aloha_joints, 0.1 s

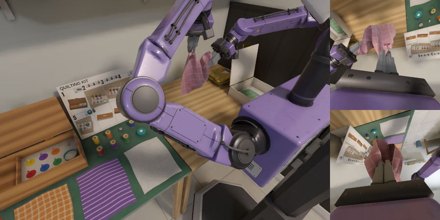R joints 157 35 42 114 21 -46 -55, 423 14 368, 4 81 -58, -100 5 0, 6. L joints 142 48 93 104 -14 -123 78, 394 144 484, 35 -20 -92, 48 87 0, 3. Torso joints 692. Base. Camera -65 541 717, 64 -38 -67, -53 -85 -2
[2.479, 0.845, 1.614, 1.812, -0.246, -2.151, 1.362, 0.04, 2.748, 0.604, 0.741, 1.990, 0.372, -0.810, -0.967, 0.06, 0.692, 0.000, 0.000, 0.000]

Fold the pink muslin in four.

[2.388, 0.927, 1.681, 1.873, -0.294, -2.100, 1.193, 0.04, 2.864, 0.520, 0.715, 1.891, 0.346, -1.055, -0.742, 0.05, 0.692, 0.000, 0.000, 0.000]
